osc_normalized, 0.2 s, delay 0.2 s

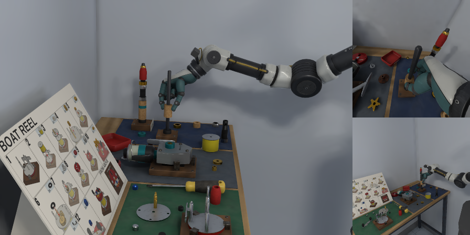R 624 -516 919, 28 36 -89, 79 -61 1, 12, tips 14 27 124, 15 63 126, 6 45 62, -10 43 56, -22 42 51. Base. Camera 953 853 1334, -24 -92 -31, -97 24 4

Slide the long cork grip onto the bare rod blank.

[0.000, 0.002, -0.073, 0.000, 0.000, 0.000, 1.00, 0.000, 0.000, 0.000, 0.000, 0.000, 0.000, 0.000, 0.000, 0.000, 0.000, 0.000, 0.000, 0.000, 0.000, 0.000, 0.000, 0.000, 0.000]
